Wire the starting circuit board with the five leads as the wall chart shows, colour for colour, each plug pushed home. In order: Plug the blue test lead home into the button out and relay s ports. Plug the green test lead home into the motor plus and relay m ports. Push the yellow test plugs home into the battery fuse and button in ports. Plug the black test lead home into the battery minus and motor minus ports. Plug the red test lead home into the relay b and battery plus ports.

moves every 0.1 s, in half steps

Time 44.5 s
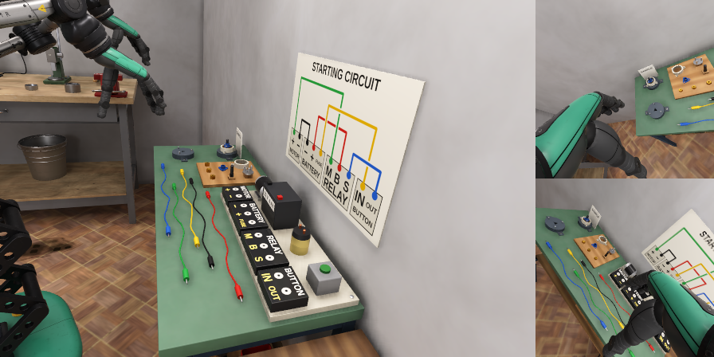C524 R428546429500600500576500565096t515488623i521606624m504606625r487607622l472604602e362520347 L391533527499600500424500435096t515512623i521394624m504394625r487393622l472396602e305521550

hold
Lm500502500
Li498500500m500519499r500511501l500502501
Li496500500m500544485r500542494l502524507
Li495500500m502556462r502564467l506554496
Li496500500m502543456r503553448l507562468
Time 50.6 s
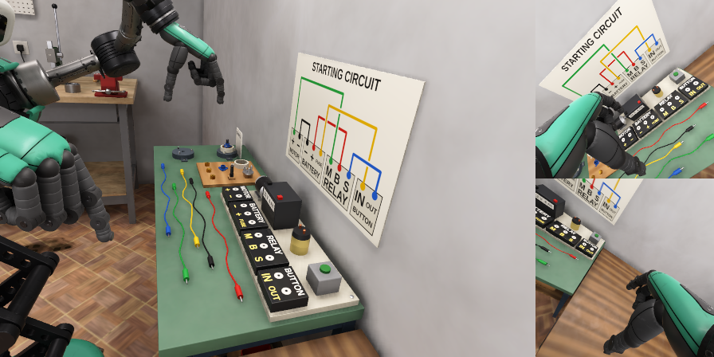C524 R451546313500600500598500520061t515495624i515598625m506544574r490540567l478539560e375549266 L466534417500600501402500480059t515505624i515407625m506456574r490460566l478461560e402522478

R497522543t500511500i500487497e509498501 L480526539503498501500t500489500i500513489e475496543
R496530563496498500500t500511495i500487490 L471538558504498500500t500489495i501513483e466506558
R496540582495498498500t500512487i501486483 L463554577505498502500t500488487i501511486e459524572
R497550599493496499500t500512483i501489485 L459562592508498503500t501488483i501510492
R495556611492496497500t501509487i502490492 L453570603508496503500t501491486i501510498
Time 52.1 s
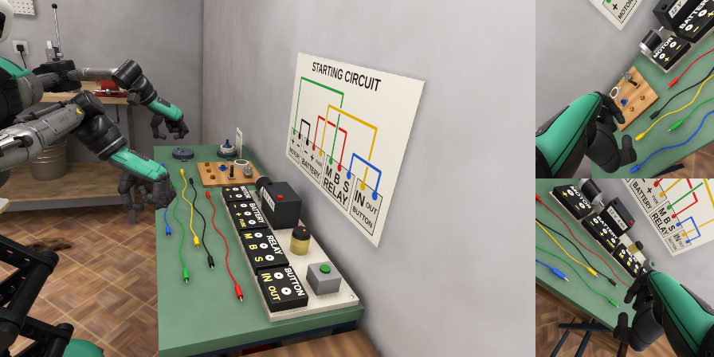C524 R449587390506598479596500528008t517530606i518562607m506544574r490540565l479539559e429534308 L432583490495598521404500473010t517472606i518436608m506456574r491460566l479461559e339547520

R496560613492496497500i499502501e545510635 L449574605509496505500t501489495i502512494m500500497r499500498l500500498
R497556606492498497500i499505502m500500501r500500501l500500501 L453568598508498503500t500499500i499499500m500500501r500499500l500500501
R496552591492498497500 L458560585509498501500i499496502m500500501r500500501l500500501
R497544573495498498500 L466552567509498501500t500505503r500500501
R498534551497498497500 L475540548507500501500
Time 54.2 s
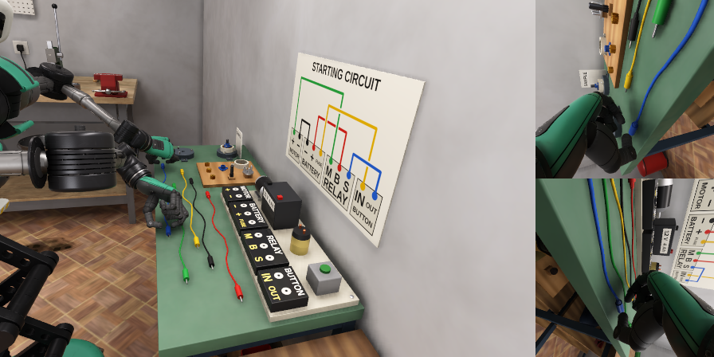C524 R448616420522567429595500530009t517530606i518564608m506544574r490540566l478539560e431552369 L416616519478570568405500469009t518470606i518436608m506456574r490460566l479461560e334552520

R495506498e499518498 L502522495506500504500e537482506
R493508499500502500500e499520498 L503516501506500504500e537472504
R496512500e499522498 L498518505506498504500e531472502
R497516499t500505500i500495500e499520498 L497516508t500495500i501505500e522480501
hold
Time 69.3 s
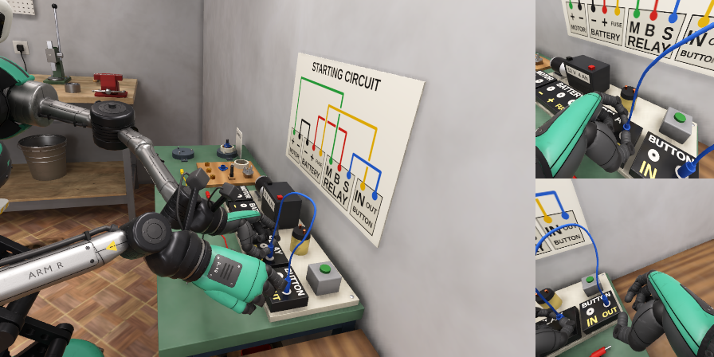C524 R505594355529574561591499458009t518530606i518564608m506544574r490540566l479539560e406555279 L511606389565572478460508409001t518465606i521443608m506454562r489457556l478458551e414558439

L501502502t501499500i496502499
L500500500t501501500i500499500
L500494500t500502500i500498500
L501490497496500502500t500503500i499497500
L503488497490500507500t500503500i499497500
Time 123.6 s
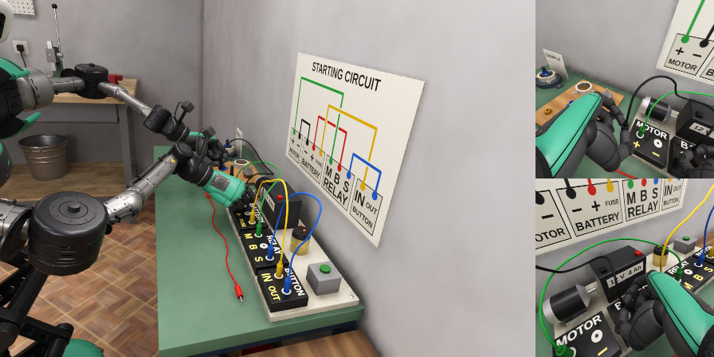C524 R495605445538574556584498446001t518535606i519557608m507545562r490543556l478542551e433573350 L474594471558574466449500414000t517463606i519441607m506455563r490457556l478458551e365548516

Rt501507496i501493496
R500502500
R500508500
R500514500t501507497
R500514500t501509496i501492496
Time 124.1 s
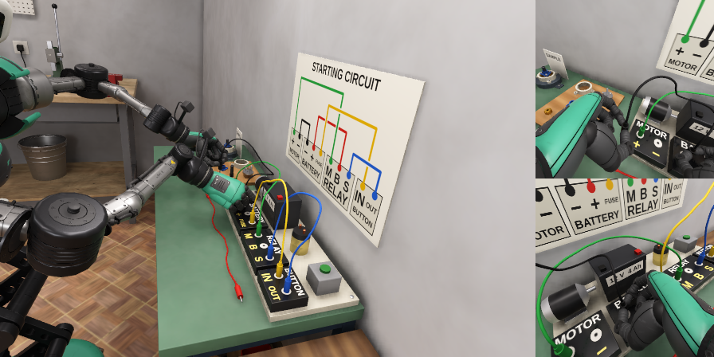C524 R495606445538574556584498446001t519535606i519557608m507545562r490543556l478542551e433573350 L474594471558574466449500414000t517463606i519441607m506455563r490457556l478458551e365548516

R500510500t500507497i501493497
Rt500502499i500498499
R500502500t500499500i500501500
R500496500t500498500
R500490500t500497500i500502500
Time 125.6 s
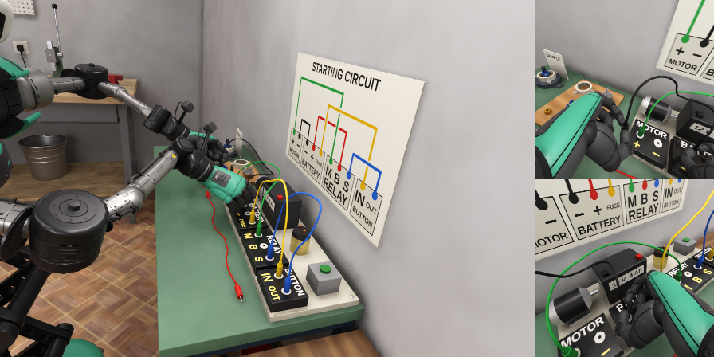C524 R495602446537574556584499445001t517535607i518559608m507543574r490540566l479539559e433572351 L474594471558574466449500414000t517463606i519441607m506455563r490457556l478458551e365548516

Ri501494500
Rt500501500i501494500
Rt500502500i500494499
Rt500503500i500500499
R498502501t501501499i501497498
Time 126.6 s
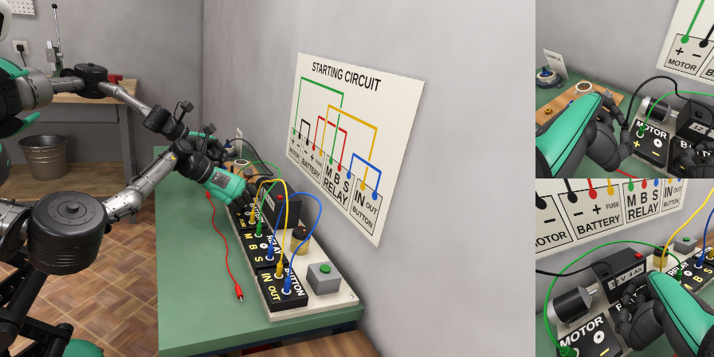C524 R495604445537573557584499446000t519536605i521554608m507543570r490540562l479539556e433573350 L473594471558574466449500414000t517463606i519441607m506455563r490457556l478458551e365548516

R501536502m500500497l500500498
R501532502m500500497r500500497l500500498
R501532502
Rm500500497r500501497l500501498
hold
R501528502m500500498e500502500
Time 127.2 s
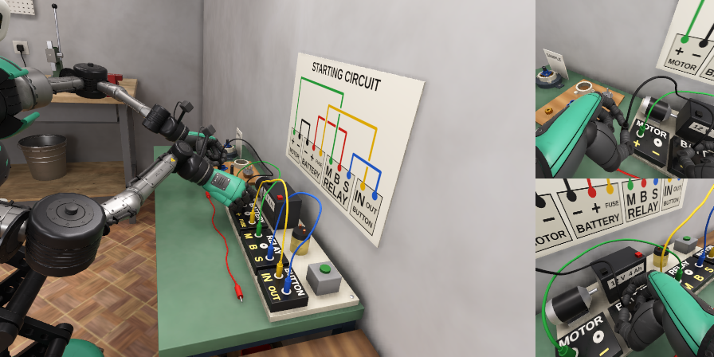C524 R495604445538573557584499446000t519536604i521554607m507543565r490541558l479540553e432573351 L473594471558574466449500414000t517463606i519441607m506455563r490457556l478458551e365548516

R501516502t499504499i499494497m500500501r500500501l500500501e503496501 Le502494499
R501500502t499498501i498502499m500500506r499500504e503492501
R501484502t499494503i497508500m500499507r500499504l500499504
R496468495t499493502i498510500m499500506r500499507 L501500497500498500500
R480454467i498508501m499501504 L502498490500496500500
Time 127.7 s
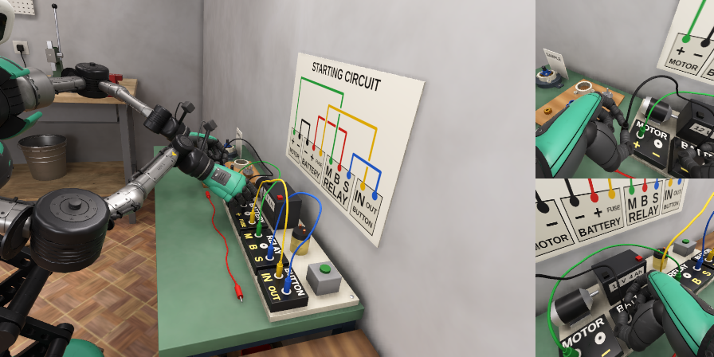C524 R494600445537574556584500446007t518531607i518562607m506543572r490540564l478539556e433571350 L474595471558574466450500414000t517463606i519441607m506455563r490457556l478458551e365547516

R466454432500498500500t500498500r500501503l500500502 L507498480500492500500
R472468403500496500500r500501501e505494395 L514498468500478500500
R485484389500494500500l500500502e497494382 L519500457500464500500
R496492384500492500500e486496376 L523500451500454500500t502493497
R502498384501490502500l501500502e476496378 L524502450500452500500
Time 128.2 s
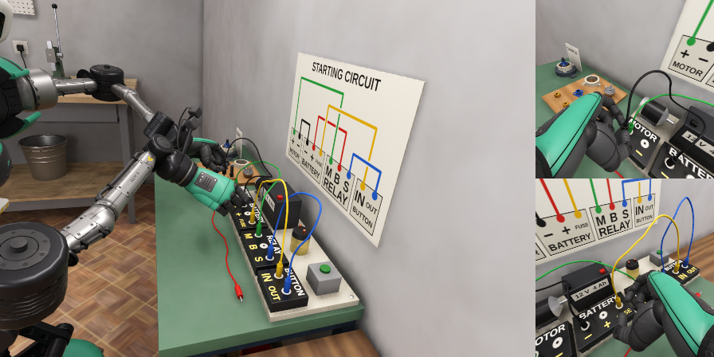C524 R489594419535574558586499450009t518530607i518564608m506544574r490541566l478539559e433570325 L478594462565574482475499403000t518463606i519441607m506455563r490457556l478458551e380547509

R504498392501490502500e469492387 L526502454502452499500t502492496i501508496
R504498407500492500500e468488405 L528506460501452502500t501493496i501507496r500499499
R503498440500492500500 L529516477500452500500t501494497i501506497
R503500471500492500500 L528528494500456500500r500500499e560500426
R502500490500492500500 L521526504500468500500t501493497e537490449
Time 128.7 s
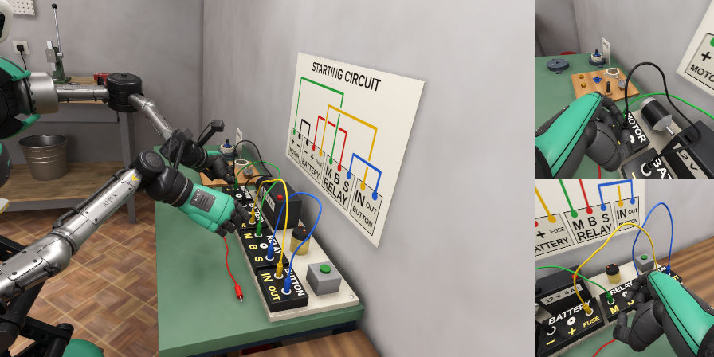C524 R490594403530573561590500456009t518530607i518565608m506544574r490541566l479539560e426568304 L486598457567574510515500401000t518463606i518441607m506455563r490457556l478458551e401549490

L513514505500482500500e522490469
R500500500498498501500 L503510503t501494497e508498488
hold
hold
hold
hold
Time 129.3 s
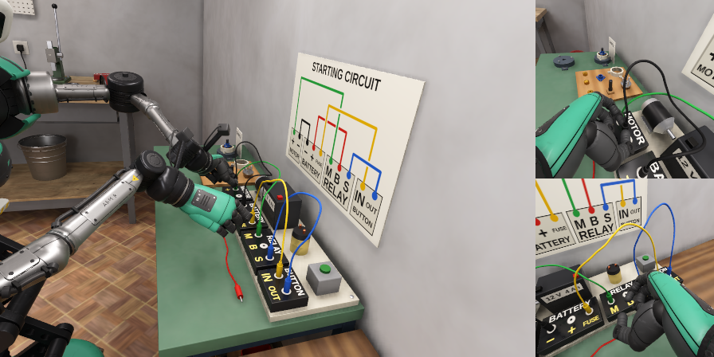C524 R490594402529574561591500458009t518530607i518565608m506544574r490541566l479539560e426567304 L487600458566574513520500402000t518463606i518441607m506455563r490457556l478458551e404548485

hold
L508504499506500499500
R498500501 L517508499511500500500
L517514499
L511516500
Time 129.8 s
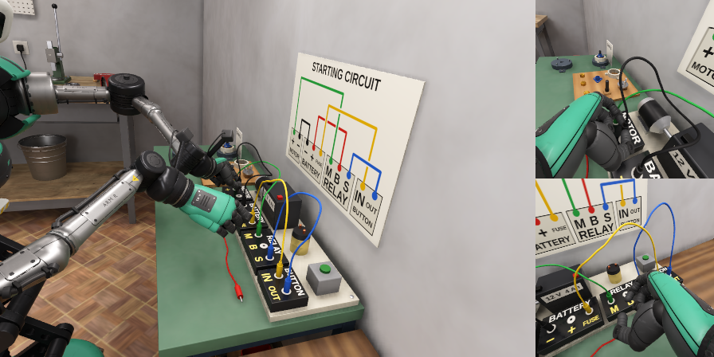C524 R490594402529574561591500458009t518530607i518565608m506544574r490541566l479539560e426567304 L490602458566573517520505402000t518463606i518441607m506455563r490457556l478458551e405548482

L503520501
L500520500
L499514498
hold
hold
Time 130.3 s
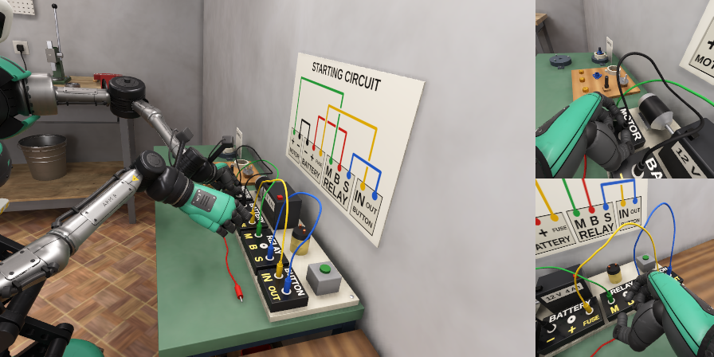C524 R490594403529574561591500458009t518530607i518565608m506544574r490541566l479539560e426567304 L490605458566573517520505402000t518463606i518441607m506455563r490457556l478458551e406550482

Lt500492496i501507497
Lt500491495i501509496
L500502500t501489494i502510495
L500508500t501488493i502511494
L500514500t501487492i502513493
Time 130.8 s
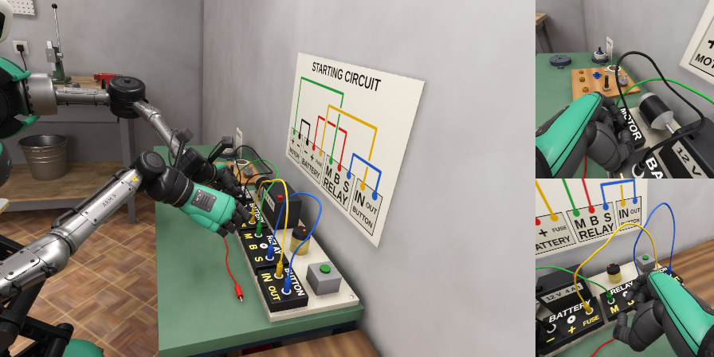C524 R489594403529574561591500458009t518530607i518565608m506544574r490541566l479539560e426567304 L490606458566573517520505402000t518463606i518441607m506455563r490457556l478458551e406550482

L500514500t501486491i503513492
Lt501490494i502509495
L500506500500500500500t500498499i500502499
L500502500t500501500i500499500
L500498500t500502500
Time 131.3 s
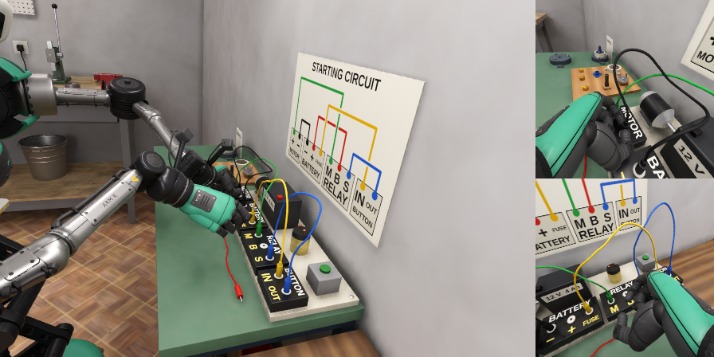C524 R490594403529574561591500458009t518530607i518565608m506544574r490541566l479539560e426567304 L489607458566573517520505402001t518463606i518440607m506455563r490457556l478458551e406551481

L502490499498500501500t500503501i500498500
L503484501494500501500t500503500i500497500
L502482504491500499500t500503500
L502488504493500499500t500503500m500501502r500501501l500501501
Lm500501505r500501502l500500503
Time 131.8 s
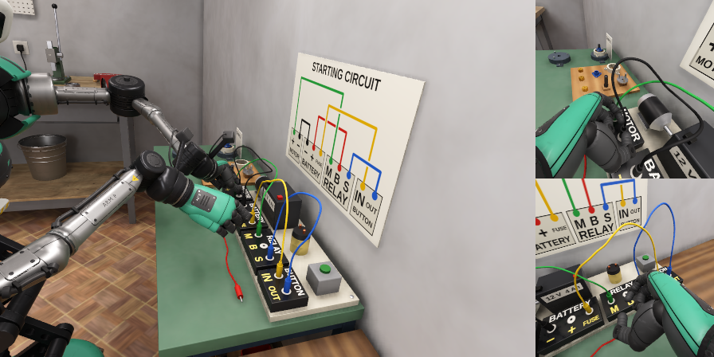C524 R490594403529574561591500458009t518530607i518565608m506544574r490541566l479539560e426567304 L490604458566574513520500402007t518468606i518437607m506455564r490458556l478458551e405550483

Lt499502501i499499501m500502507r500502506l500501504
Lm500501507r500501504l501503504
Li499499501m500500506r500503504l501502505
Lt500501500r500502503l500500503
L498500501r500501503l500500503
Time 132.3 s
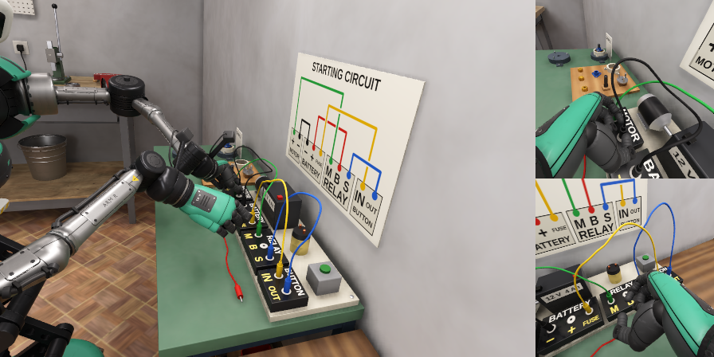C524 R490594403529574561591500458009t518530607i518565608m506544574r490541566l479539560e426567304 L490604458566574513520500402008t517469607i518436608m506456573r490461563l478460558e405550483

Li500499500m500500502
Lr500500502
Lr500499502l501500501
hold
Lt500499500i500501500
L499494503t500495500i500505500
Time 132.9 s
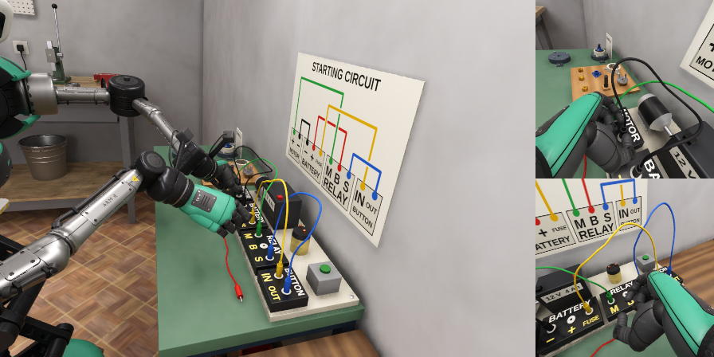C524 R490594403529574561591500458009t518530607i518565608m506544574r490541566l479539560e426567304 L490604458566574513520500402008t517469606i518436608m506457574r490460566l479461560e405550483

L498488501
L500488500i501505500
Li501505500
L500498500i501505500
Lt500499500i500505500
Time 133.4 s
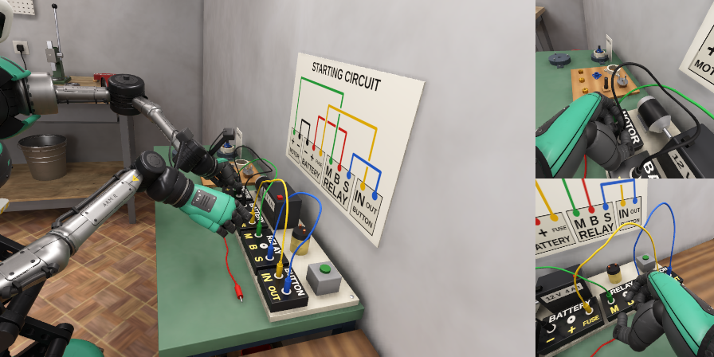C524 R490594403529574561591500458009t518530607i518565608m506544574r490541566l479539560e426567304 L490603458566574513520500402000t517465606i519444608m506457574r490460566l479461560e405549484

Lt500498500i500505500
L500500500t500499500i500501500
L499504498t501499498i501503498m500500499
L500508500t501495497i501505496m500500497r500500498l500500497
L500514500t501493495i502508495r500500497
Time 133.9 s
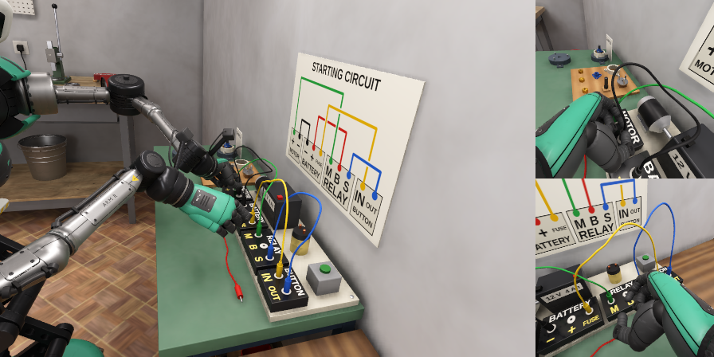C524 R490594403529574561591500458009t518530607i518565608m506544574r490541566l479539560e426567304 L490603458566574513520500402000t518465606i519446608m506457573r490460565l479461559e405549484

L500520500i501507496m500500497l501500497
L499528498t500491496m500500497r500500497l501499498
L499536498t500492496i500506498m500500497r500500497l501499498
L499540498m500500497l500500498
Lm500500497r500500497l500500498
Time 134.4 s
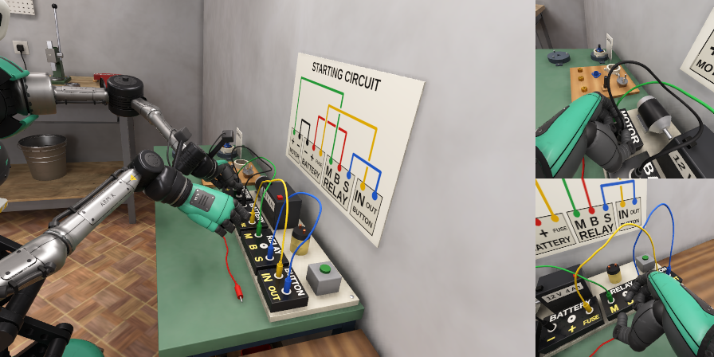C524 R489593402529574561591499458009t518530607i518565608m506544574r490541566l479539560e426567304 L490604459568572514520500402000t520464605i520448604m506457568r490460561l479460555e405550483

hold
Lt498493498m500500497r500499497l500499498
Lm500500497l500499498
L494540496t499488495i501508499
L491546495t499486493i502510498m500499498r500499499l500499498
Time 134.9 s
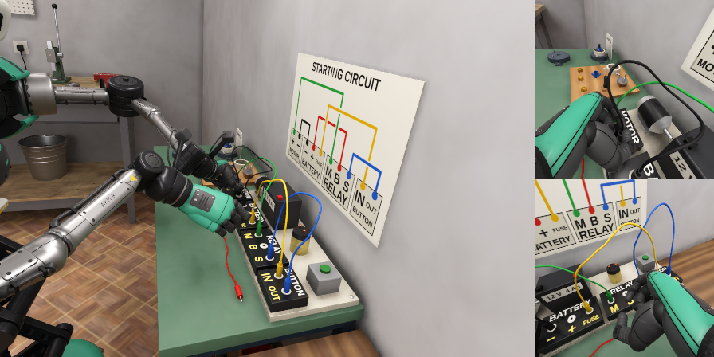C524 R489594402529574561591500458009t518530607i518565608m506544574r490541566l479539560e426567304 L490604459568572514520499402000t521464605i520449602m506456564r490459557l478459552e405550483

L494552496
L498556494t498486493r500499499
L504502500500500500500r499499499
L504504500i501507501
L505508502i501508498r499498499
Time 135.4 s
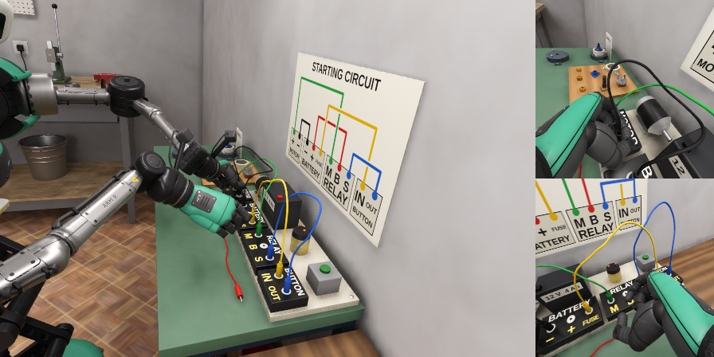C524 R490594403529574561591500458009t518530607i518565608m506544574r490541566l479539560e426568304 L492605460567573514521499402000t522459604i520451605m507455563r490458556l478458551e405550484

Lt498488493i502511494
hold
R498500501 L497504499500500500500t498487493i502512493
Lt498488493i502511493
L497508499t497495497i500502497m500500502r501502503l501501503
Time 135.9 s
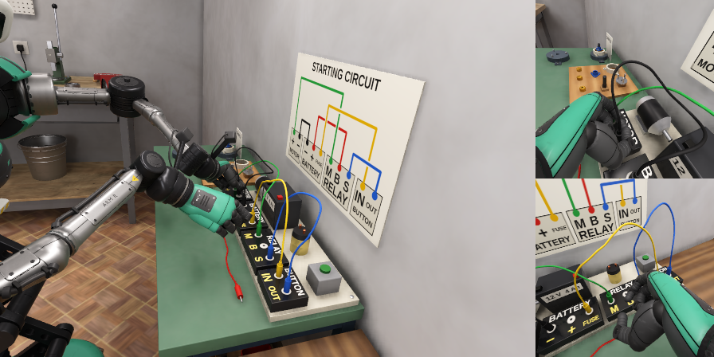C524 R490594403529574561591500458009t518530607i518565608m506544574r490541566l479539560e426567304 L491605460568572514521499402000t522460605i520451606m507455563r489457556l478458551e405550483

Lt496505501i498491501m500501508r501502507l501503505
L498506501t496510502i498485502m500501510r500502506l500501506
L498504501t496511502i498485502l500501504
Lt496510502i498486502m500500505r500500502
L493502505t499504499i498488501r500500502l500500502
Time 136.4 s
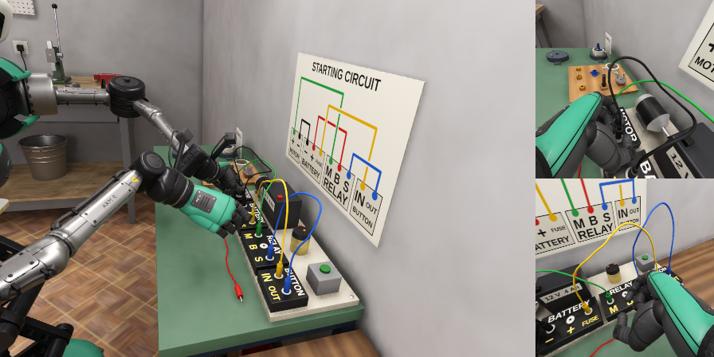C524 R490594402529574561591500458009t518530607i518565608m506544574r490541566l479539560e426567303 L492605458568572514520500402007t518470607i518440607m507457573r490459562l478460557e405550483

L487502499t500500499i498489501r500500502
L483502496i498491502r500500502
L488502498l501500501
Lr500500501
Li500498501r500501501
Li500500501l500501501
L500498504t500496500i500503500
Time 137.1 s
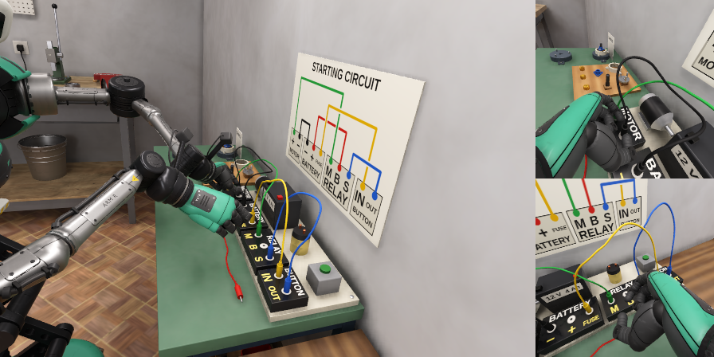C524 R489594403529574561591500458009t518530607i518565608m506544574r490541566l479539560e426567304 L489605457568572514521500402011t518470606i517431608m507457575r490459566l479460559e405550483

L502488504t500497500i501505500
L503484503i501506499
L503488501i501505500
Li501505500
Lt500499500i500505500
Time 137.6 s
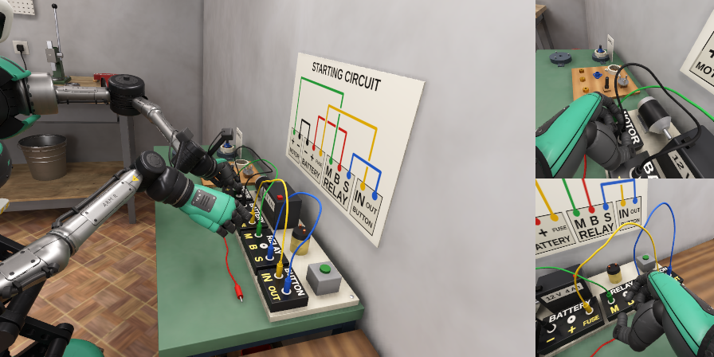C524 R490594403529574561591500458009t518530607i518565608m506544574r490541566l479539560e426567304 L490602458568572514521499402004t518467606i518439608m507457575r490460566l478461560e405549484

R500500500 Lt500498500i500505500
L500502500t500497500i500505500
L500504500t500497500i501505500
L500506500t500497500i501505500
L499510498t500501499i500501499
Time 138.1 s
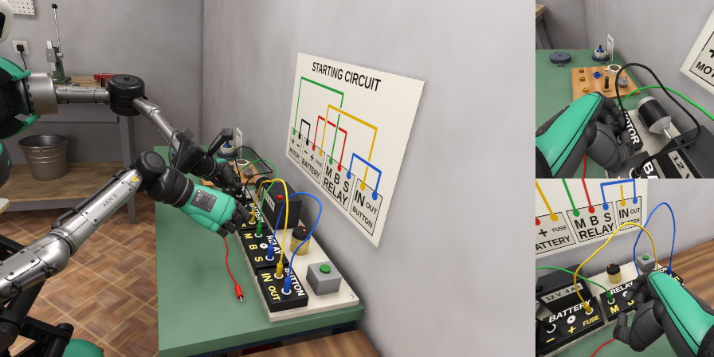C524 R490594403529574561591500458009t518530607i518565608m506544574r490541566l479539560e426567304 L490603458568572514521499402000t518465607i519445608m507457575r490460566l478461560e405549484

L499518498t500498498i500503498m500500498r500500499l501500499
L500528500t501494496i501505497m500500497r500500497l501500497
L501538497t501492496i501506498
L501544497t500491495i500504500m500500497r500500497
L500536496t499492496i500505500m500500497r500500497l501499497
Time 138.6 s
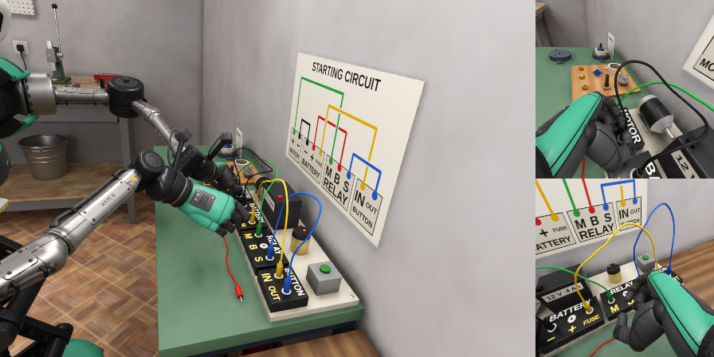C524 R489593403529574561591499458009t518530607i518565608m506544574r490541566l479539560e426567304 L490605459569571515521499402000t519466607i520446604m507457571r490460563l479461557e405551483

L500534496m500500497
Lm500500497r500500497
Lm500500497r500500497l500500498
L499528494t499495498i500503501m500500499r500500499l500500499
L499516494t500499499i500501500m500500501r500500501l500500501
L499508494t500501500i500499500m500500502
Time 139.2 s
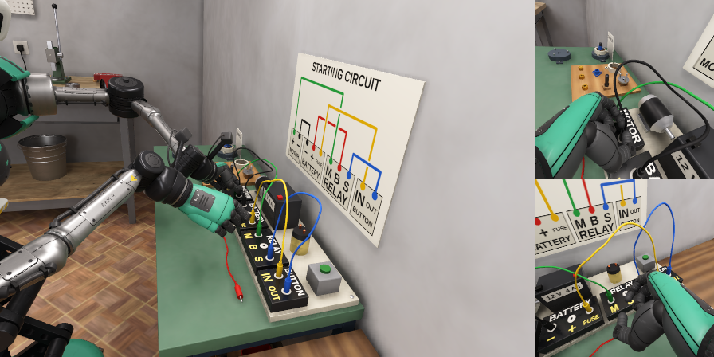C524 R489594403529574561591500458009t518530607i518565608m506544574r490541566l479539560e426568304 L490605459568572514521499402000t519466607i519446603m507457568r490460560l479460554e405551483

L499506494t500502500
L499502494t500503501i500498501
L500496496t500504501i500497501
L501494497t500503500i499496501
hold
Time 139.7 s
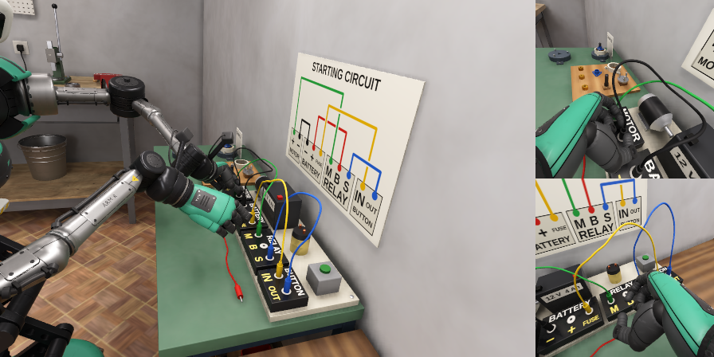C524 R490594402529574561591500458009t518530607i518565608m506544574r490541566l479539560e426567304 L490605458567573514521499402006t520470607i519442604m507457569r490460561l479460555e405550483

Lt499500499i499497501m500500502r500500502l500500501
Li499497502l500500502
Lt498499500i499496503
Lm499500502r500500502l500500502
Lm499500502r500500502l500500502
